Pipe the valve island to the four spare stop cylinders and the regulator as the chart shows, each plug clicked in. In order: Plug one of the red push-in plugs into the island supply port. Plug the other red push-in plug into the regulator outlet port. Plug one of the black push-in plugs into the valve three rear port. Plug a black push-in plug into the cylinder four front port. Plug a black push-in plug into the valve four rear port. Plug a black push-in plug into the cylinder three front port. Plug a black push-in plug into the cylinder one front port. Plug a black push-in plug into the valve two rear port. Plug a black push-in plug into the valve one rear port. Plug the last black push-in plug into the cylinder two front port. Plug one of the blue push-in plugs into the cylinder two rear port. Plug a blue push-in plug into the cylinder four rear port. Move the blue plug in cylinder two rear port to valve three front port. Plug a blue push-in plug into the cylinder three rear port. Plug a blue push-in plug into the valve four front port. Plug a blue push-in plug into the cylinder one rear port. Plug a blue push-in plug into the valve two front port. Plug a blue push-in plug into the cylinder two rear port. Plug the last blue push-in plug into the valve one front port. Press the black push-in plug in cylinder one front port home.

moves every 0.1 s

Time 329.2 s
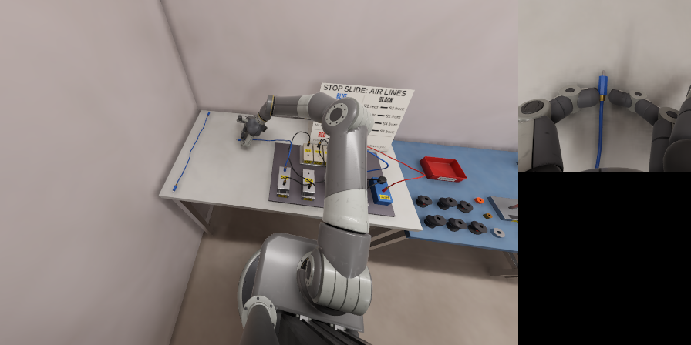C557 R473678417442581504495492600010t500482658i530622660m500515660r470625656e557577337 E513557

Rt500503500m500495500
Rt500504500m500495500
Rt500504500m500495500
R500501500t500502498i500502498m500495497r500498502
R500501500i500501499r500496504
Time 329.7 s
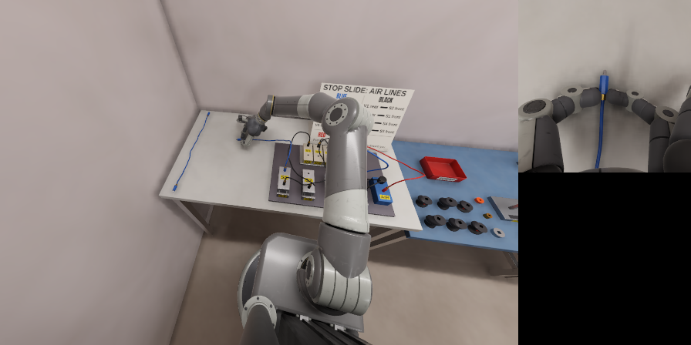C557 R474677417442581504495492600005t500483659i530622660m500512661r470625656e557577337 E513557

R500498500i500499500r500495504
R500493500t500503498m500495497
R500487499t500505498i500500499m500493497r500496503
R500483500i500502499m500493496r500494504
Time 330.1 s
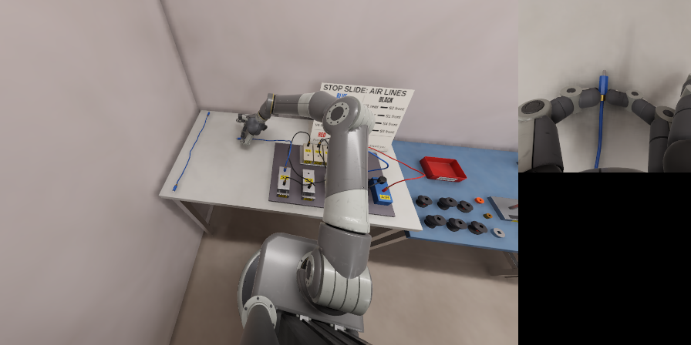C557 R474675417442581504495492600005t500483658i530616664m500512660r470620661e557576336 E513557

R500483500i500502498m500492496r500493505
R500487500t500506497i500500499m500491495r500493505
R500493500i500497502m500490495r500494504
R500497500t500507496i500492506m500489494r500494504
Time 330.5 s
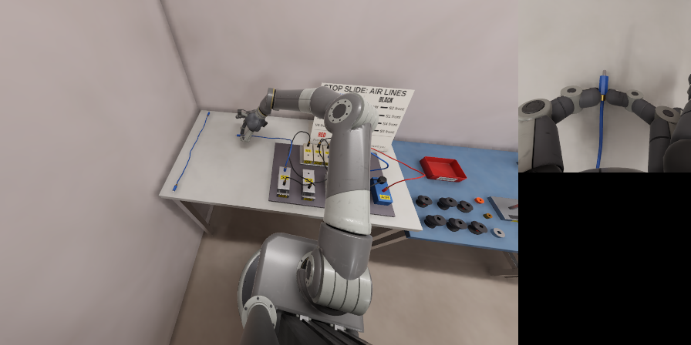C557 R474669417442581504495492600005t500483658i530616664m500512660r470613666e557573335 E513557

Ri500492505m500488493r500493504
Rt500508496i500492505m500487493r500494504
R501499500i500493504m500487492r500494504
R503492500500501500500t500509495i500492505m500486492r500494504
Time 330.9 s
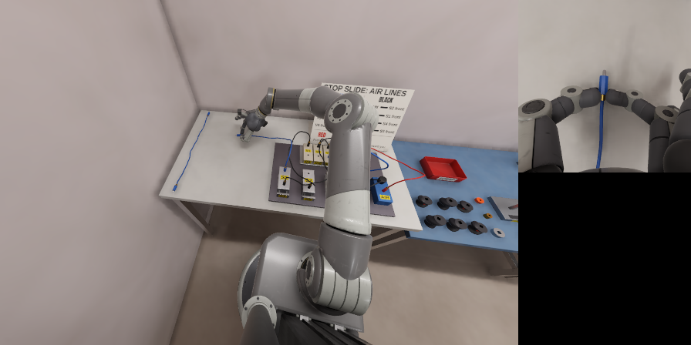C557 R474669417442581503495492600005t500483658i530607670m500511660r470606670e557573335 E513557

R505483500500504500500i500492505r500493504
R510473500500510500500i500492504r500492504e508477486
R516466500500514499500
R519462500500516499500t500510495m500484491r500495502
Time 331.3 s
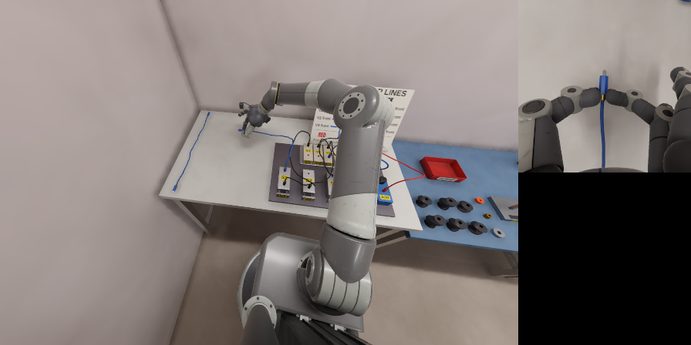C557 R478658417443582511509492599005t500483658i530597675m500512660r470597675e559563329 E513557

R519461500500518499500t500511494i500498501m500482489
R520463501499519499500t500512493i500499500m500481488r500499500
R520463501499519499500t500513493i500501499m500480488r500502499
R520464501499518499500t500513492i500503498m500480487r500504498
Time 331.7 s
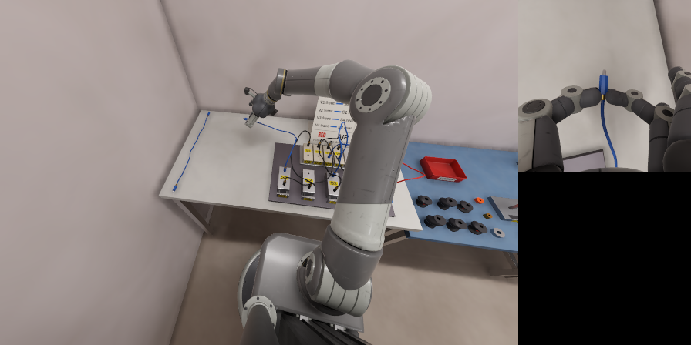C557 R487642418450582526536493593005t500483658i530596676m500511661r470595675e558547316 E513557

R519465500499518499500t500514492i500505498m500479486r500505498
R520466500500518499500r500505498
R521467499500518499500t500514491i500503499m500478485
R521469497500519500500t500515491m500477485
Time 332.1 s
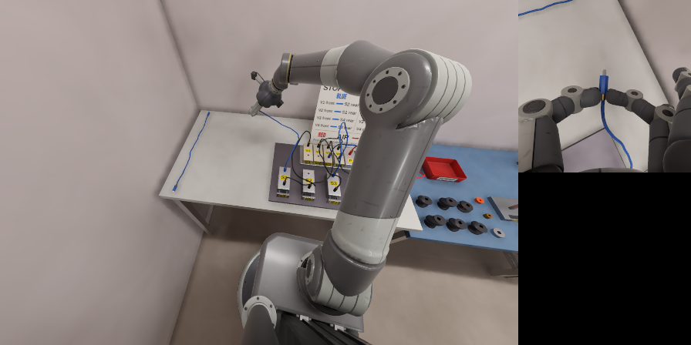C557 R496627418460583539561493579005t500483659i530601673m500512661r470601673e554536303 E513557

R521471495500519500500m500476484
R521473494500518499500
R521474492501518499500t500516490i500499501m500475483r500499501
R522476491501519499500t500516489i500498501m500474482r500498501
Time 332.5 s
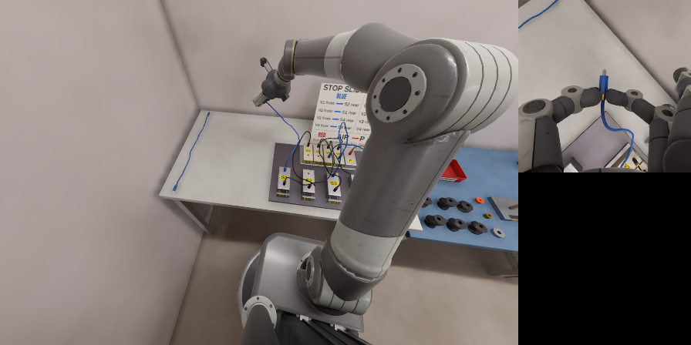C557 R506614416472583549581492559005t500483659i530601673m500511661r470601673e548528290 E513557

R523478489501519499500
R523480488502518499500t500517489m500473481r500497501
R524481486502518499500t500518488i500498501m500473480
R524483485502518499500i500497501m500472479r500498501
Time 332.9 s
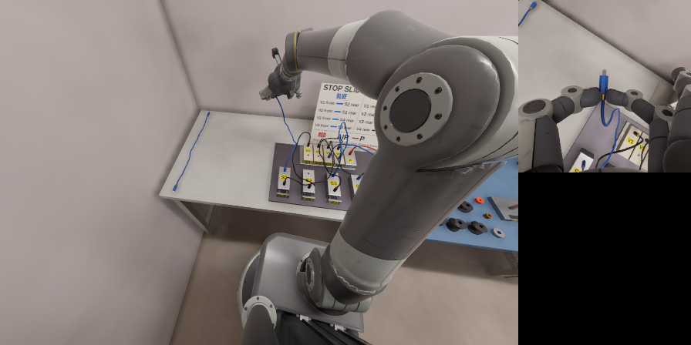C557 R517605411488581557594491533005t500484659i530599674m500511661r470598674e544523278 E513557

R523485484502519498500
R524486483503519498500t500519487i500497501m500471478r500498501
R524487481503518498500
R525489480502518497500
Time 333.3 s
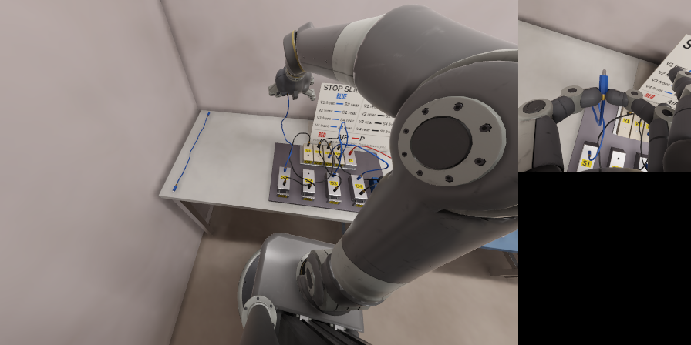C557 R528599404505578562599489505005t500484659i530596676m500511661r470597675e542520267 E513557

R525491479502519497500r500498501
R524492479503519497500
R524493478503519497500
R525494479502519497500
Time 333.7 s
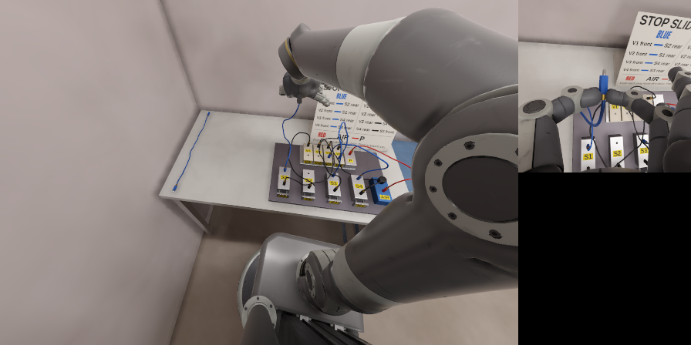C557 R539595394526575561596486477005t500484659i530596676m500511661r470595676e542519258 E513557

R524495480501519497500
R524498480500519497500
R523499481499519497500
R523501483498519498500
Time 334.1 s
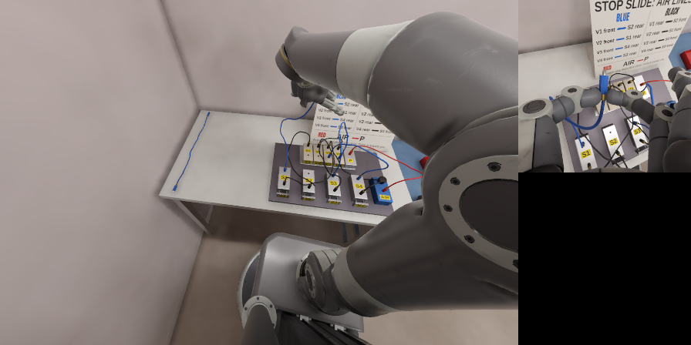C557 R550593385544573552585484450005t500484659i530595676m500511661r470595676e542519256 E513557

R522504485498519499500
R521507487497519500500
R519510489496519501500
R518514492495518503500
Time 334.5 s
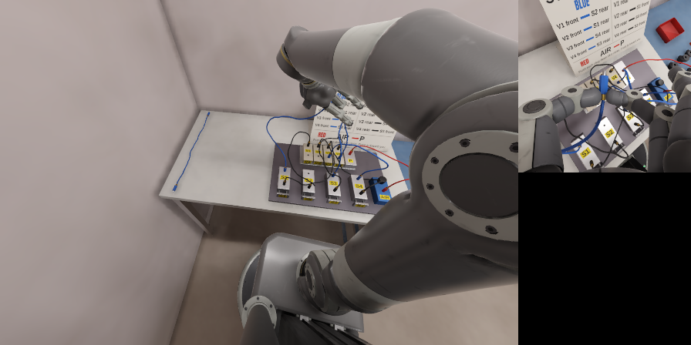C557 R560596379556575535568482429005t500484659i530595676m500511661r470595676e542519261 E513557

R517517494495517505500
R514521498494516508500
R511525501494515510500
R509528504495514511500
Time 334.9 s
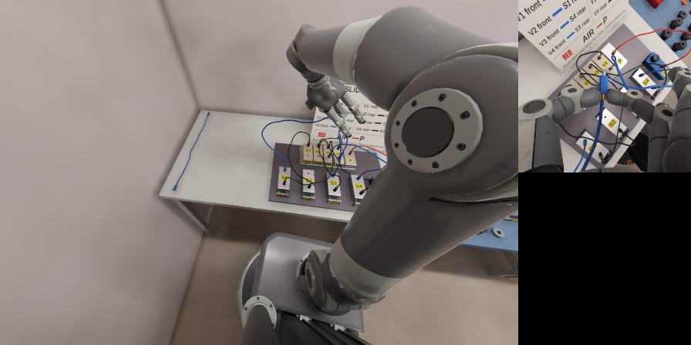C557 R566605377553583515551483415005t500484659i530595676m500511661r470595676e542521272 E513557

R508528504495513513500
R507527504496511514500
R506527504496510515500
R506525503496509516500
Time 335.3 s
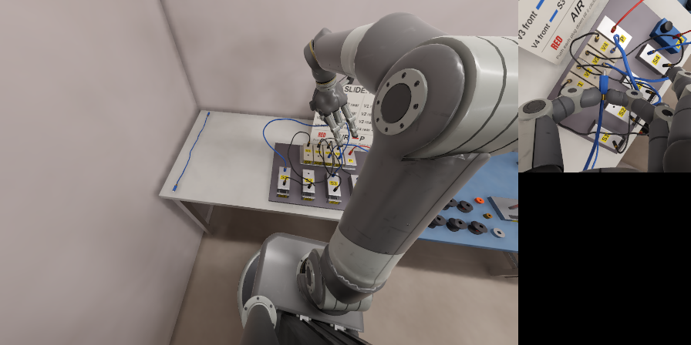C557 R569617379537593500538485408005t500484659i530595676m500511661r470595676e545525284 E513557

R506524503496507517500
R506522502496505518500
R505521502495504518500e521510518
R504520501495503518500e523512519
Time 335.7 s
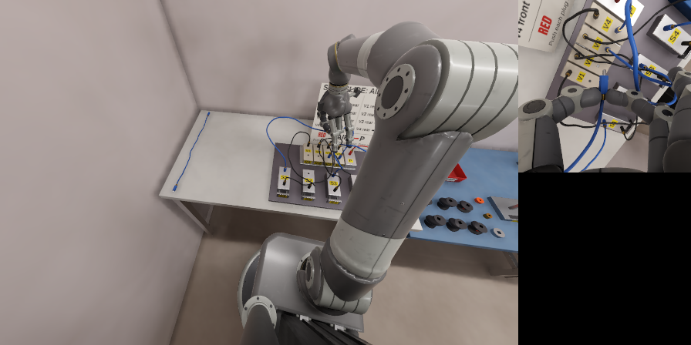C557 R570627379511599490532487406005t500484659i530595676m500511661r470595676e552529293 E513557

R503519501495501518500
R502518500495500519500
R501520500494500519500
R501524500494500518500
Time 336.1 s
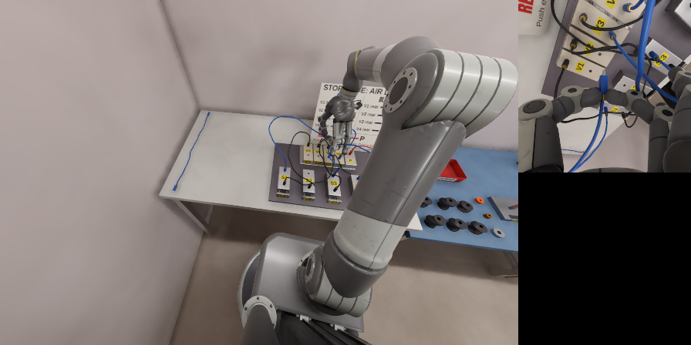C557 R570636380484597481534488407005t500484659i530595676m500511661r470595676e561536301 E513557

R501528499495500518500
R500530498495500516500
R499530498496500513500
R498526499497500510500t500518488i500498501m500472481r500499500
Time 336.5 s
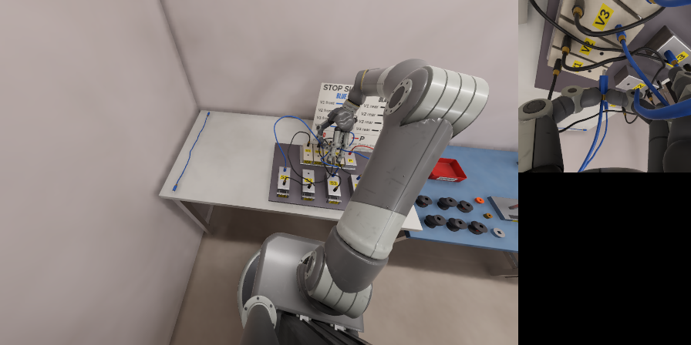C557 R570648379462589474537489408005t500484659i530595676m500511661r470595676e571546310 E513557

R498520499498500507500t500515491i500496502m500477485r500496501
R499511499t500512493i500494503m500482489r500494502
Rt500511494i500497501m500484491r500498501
R500499499i500499500r500501500
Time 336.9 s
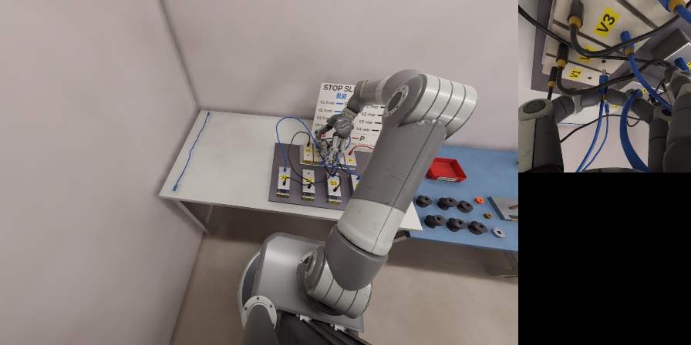C557 R569654379456586472538489408004t500483659i530591678m500511661r470590678e574550313 E513557

Ri500502499r500503499
hold
hold
R500502500500500501500i500502499r500502499
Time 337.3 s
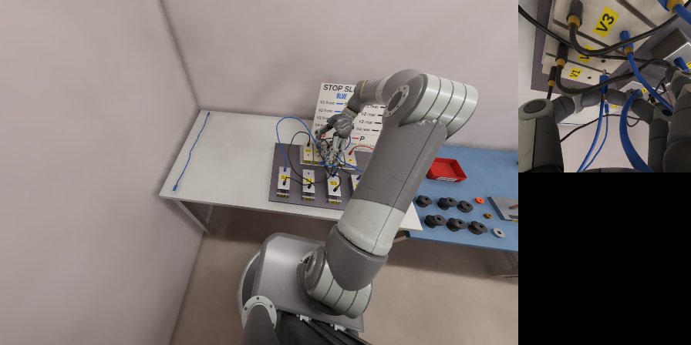C557 R569654379457586472538489408004t500484659i530592677m500511662r470593677e574549313 E513557

R501505500499500502500
R502507501498500503500
R501508501498500503500
R500508500498500502500
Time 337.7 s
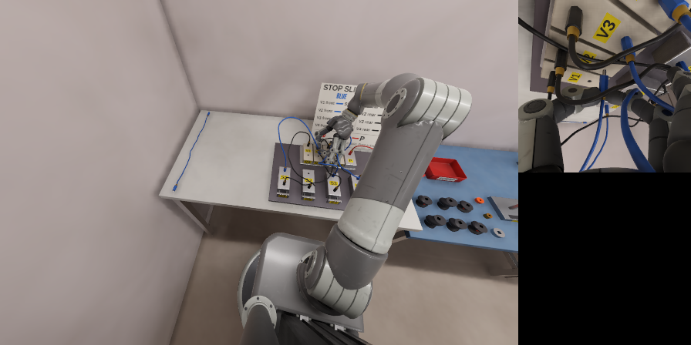C557 R569656379454583470538488408004t500484659i530594676m500511662r470594676e576553316 E513557

R499506499
R498504499t500511493m500482489
R497503498m500483490
R497503498m500484490
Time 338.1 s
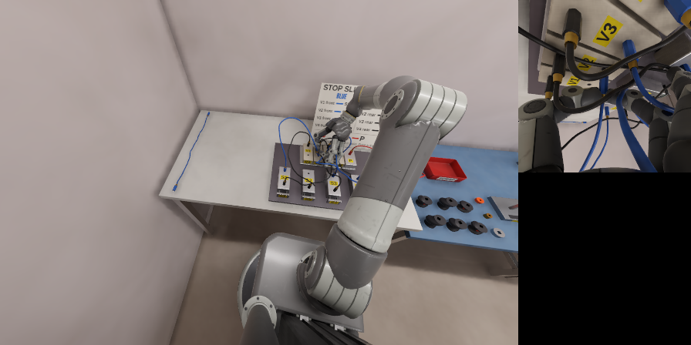C557 R569659378453583469538488408004t500484659i530594676m500511662r470594676e576554316 E513557

R497504499
Rm500482489
R501502500501500500500t500513492i500501500m500480487
R503501500503499497500t500515491m500477485e501494494
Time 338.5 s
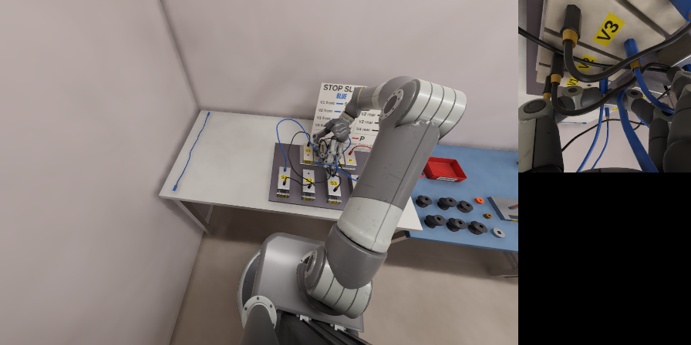C557 R568659378453583470538488408004t500484659i530594676m500511662r470594676e576553316 E513557

R504500500505499493500t500517489m500475482
R505500501507499491500t500518488m500472480
R506499501507499491500t500520487m500470478
R506500500507499491500t500520486
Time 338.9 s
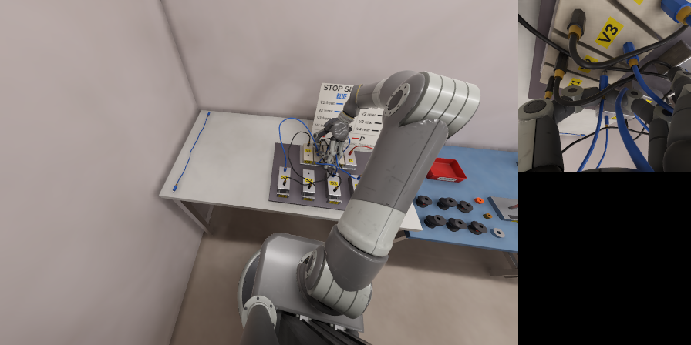C557 R570659379464590477539492408004t500484659i530595676m500511661r470594676e573547312 E513557

R505500499507500491500
R504501499507500490500
R504501500507500490500
R505501500506500491500
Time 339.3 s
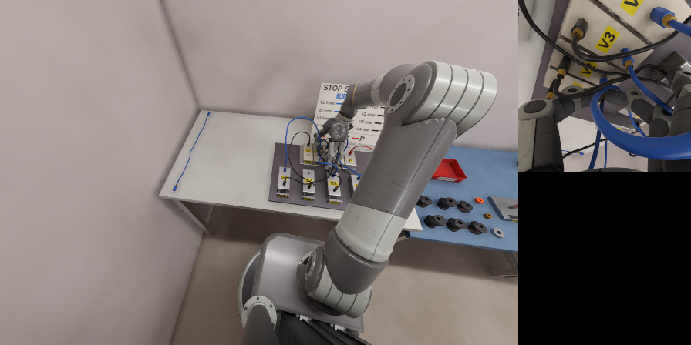C557 R571659379477596486538496408004t500484659i530595676m500511661r470594676e567541306 E513557

R504501500506499491500
R502503499
R501505499501500498500
R502507500
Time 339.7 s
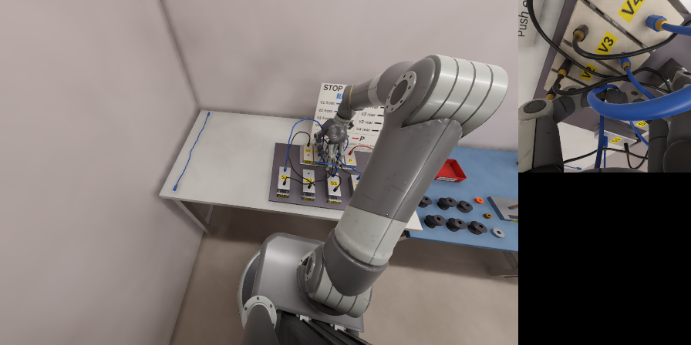C557 R572659379484598492539499408004t500484659i530595676m500511661r470594676e564538304 E513557

R502508500
R502508500
R502509500
hold
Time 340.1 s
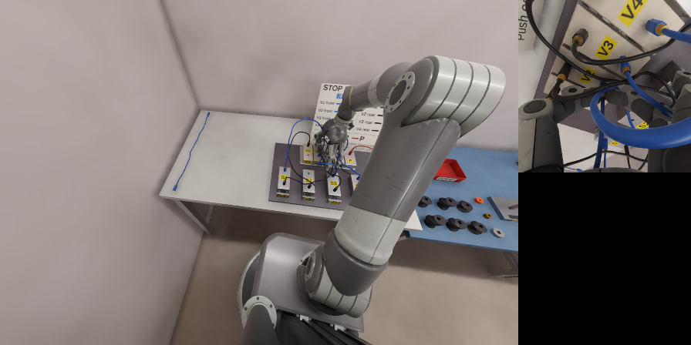C557 R573660379484598492539499408004t500484659i530595676m500512661r470594676e564538304 E513557

R499506499
hold
hold
R500505499500500500500
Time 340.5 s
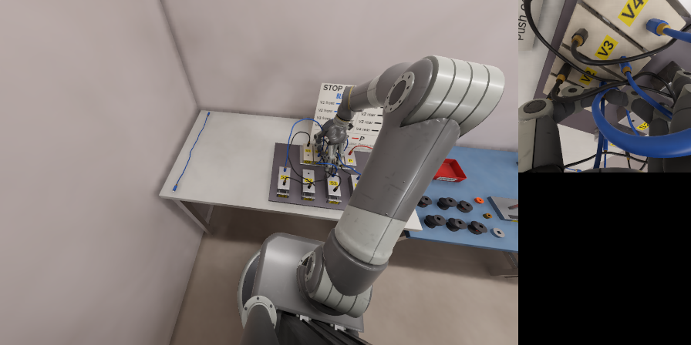C557 R573661379485598492539499408004t500484659i530595676m500512661r470594676e564538304 E513557

hold
R500500501
hold
hold
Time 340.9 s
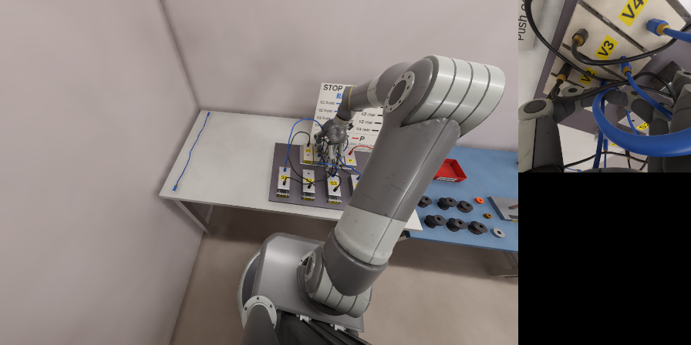C557 R573660379485598492539498408004t500484659i530595676m500511661r470594676e564538304 E513557

hold
R500500500
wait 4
Rt500518488i500503498m500473481r500504498
Rt500509493i500515492m500486490r500516492
Rt500500498i500524485m500501497r500520489
Rt500497499m500505499r500522486
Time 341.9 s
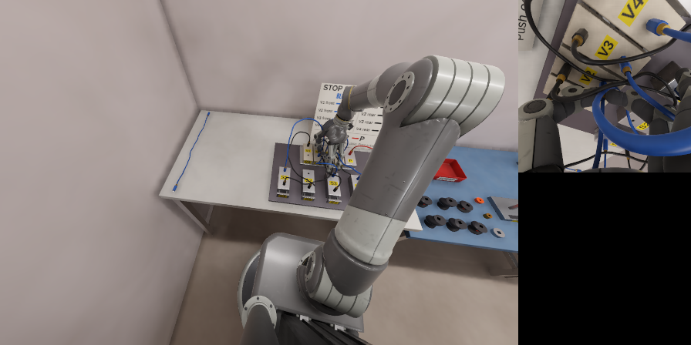C557 R573660379485598492539498408005t500484659i530607670m500512661r470607670e564538304 E513557

Rt500497499i500516489m500506499r500517487
Rt500497499i500510493m500506500r500512491
Ri500506495
Rm500503500
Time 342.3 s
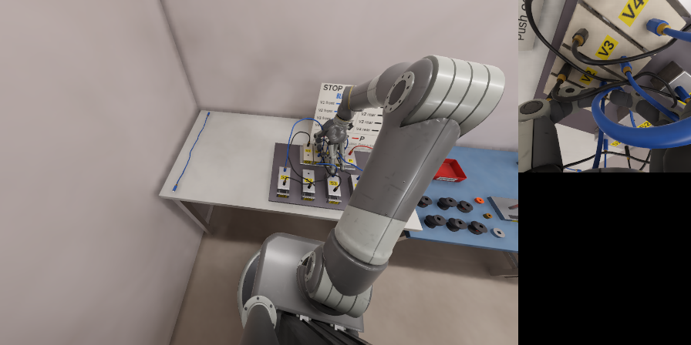C557 R573660379485598492539498408013t500481658i530624657m500517660r470625657e564538304 E513557

R501497500t500495500i500501499m500508500
R503492501501500500500i500504497m500508500
R505481504504500501500m500508500
R506470508509500503500i500502498
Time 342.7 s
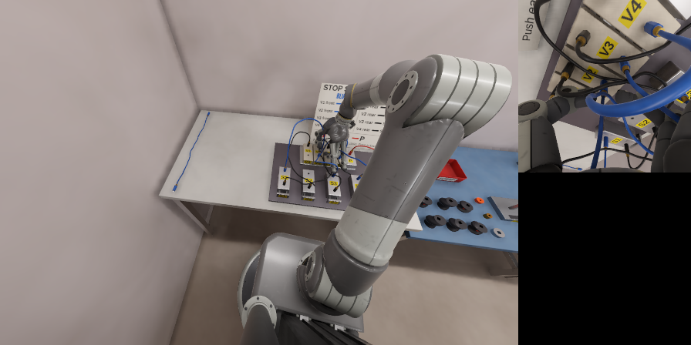C557 R574656380484599494539501408025t500477657i530624657m500525660r470625657e564537302 E513557

R506467510513500505500m500499500
R504471510516500507500m500496500
R502475511517500507500
R501477510517500507500
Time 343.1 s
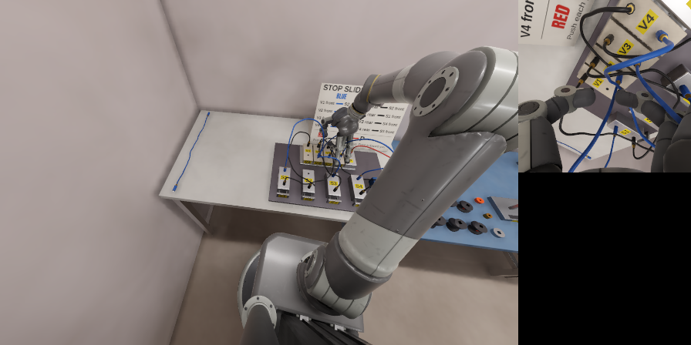C557 R575643385475596517537525411024t500476657i530625657m500523660r470624657e565531291 E513557

R500474511517500508500
R500470511517500508500
R501464510517500507500
R500456509516500507500
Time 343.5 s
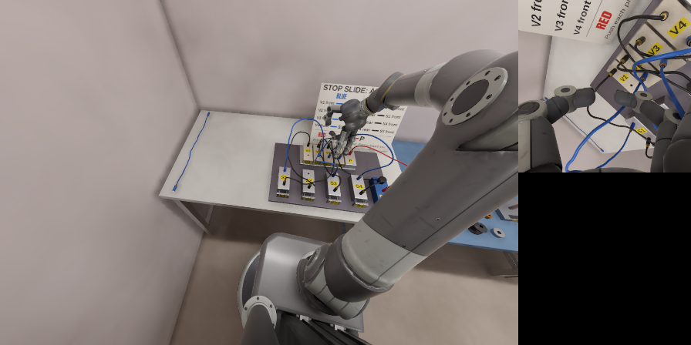C557 R575630390466585540533551420023t500476658i530625657m500522660r470625657e566527281 E513557

R500450508513499506500
R500448507508499504500
R499450501505497501500
R499452491503492497500
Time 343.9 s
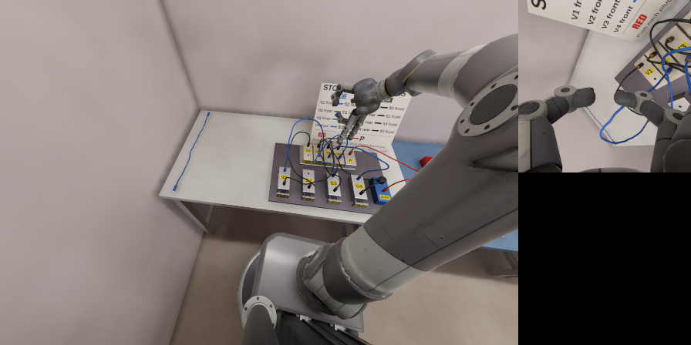C557 R575608393461577550532563429023t500476658i530625657m500522660r470625657e562523273 E513557

R499458482503488495500
R499466476504485493500
R499473473505484493500
R498476471505483493500
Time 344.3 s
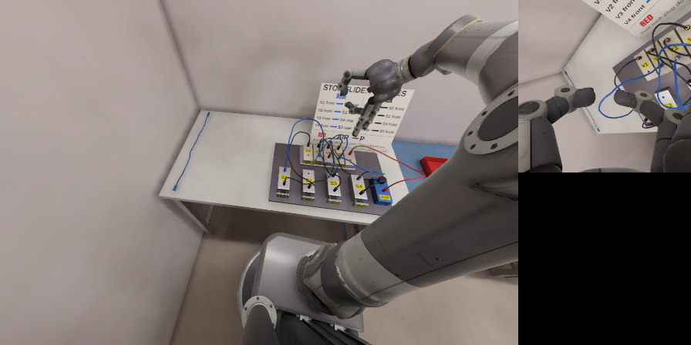C557 R574591383459578547552563442023t500476658i530625657m500522660r470625657e556521265 E513557

R499479471505483493500
R499481472505483494500
R499483471506483494500
R499483471506483495500
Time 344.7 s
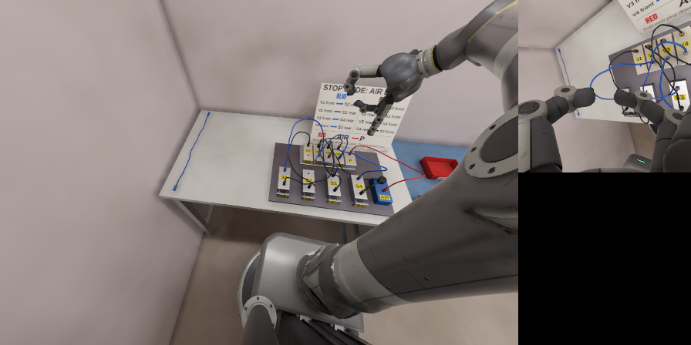C557 R574583371456578544570561463023t500476658i530625657m500522660r470625657e550519258 E513557

R499483471506483495500
R499485471507483495500
R498487471507483496500
R497487472506483497500
